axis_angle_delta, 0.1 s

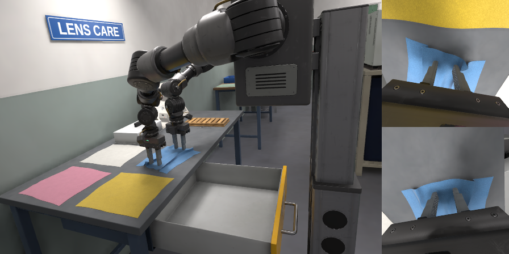R 512 -227 862, 0 0 -100, -98 18 0, 35. L 545 -42 861, 0 0 -100, 98 -18 0, 35. Base. Camera -13 806 1288, 39 -88 -28, -92 -37 -10

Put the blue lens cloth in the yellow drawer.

right position: -0.6 0.2 -0.2; rotation: 0.00 0.00 -1.00 2.5
left position: 0.2 -0.1 -0.2; rotation: 0.00 0.00 -1.00 2.5
base: 0.0 0.0 0.0
